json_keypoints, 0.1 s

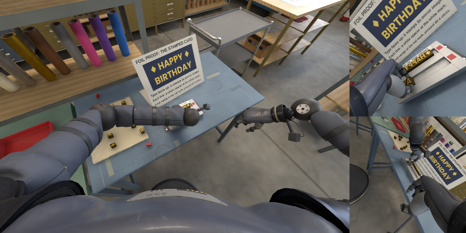R 400 -301 133, 1 5 -100, 34 94 5, 21, tips 15 22 125, 15 72 126, 7 43 74, -10 40 66, -21 39 59. L 493 -4 49, 4 3 -100, -85 -52 -5, 10, tips 15 -30 124, 15 -64 125, 6 -45 62, -10 -42 56, -22 -41 51. Base. Camera 119 2 676, 52 2 -85, 3 -100 0
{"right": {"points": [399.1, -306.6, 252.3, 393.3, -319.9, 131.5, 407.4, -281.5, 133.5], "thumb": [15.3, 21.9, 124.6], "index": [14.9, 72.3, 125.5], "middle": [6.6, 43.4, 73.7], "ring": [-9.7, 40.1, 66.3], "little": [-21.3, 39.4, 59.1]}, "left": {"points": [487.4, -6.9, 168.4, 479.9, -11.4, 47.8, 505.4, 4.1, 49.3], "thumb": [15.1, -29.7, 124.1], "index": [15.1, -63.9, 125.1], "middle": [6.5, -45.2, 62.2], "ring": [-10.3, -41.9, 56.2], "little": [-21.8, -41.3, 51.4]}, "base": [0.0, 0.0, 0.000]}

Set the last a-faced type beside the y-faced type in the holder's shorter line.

{"right": {"points": [399.0, -306.4, 252.5, 393.1, -319.8, 131.6, 407.3, -281.2, 133.6], "thumb": [15.3, 22.1, 124.6], "index": [14.8, 72.0, 125.5], "middle": [6.5, 43.5, 73.9], "ring": [-9.8, 40.1, 66.4], "little": [-21.3, 39.7, 59.1]}, "left": {"points": [487.4, -7.0, 167.8, 484.1, -8.9, 47.4, 501.2, 1.5, 48.5], "thumb": [17.0, -43.7, 120.1], "index": [17.1, -51.0, 121.1], "middle": [6.5, -45.2, 62.1], "ring": [-10.5, -42.1, 56.1], "little": [-21.0, -40.5, 52.0]}}
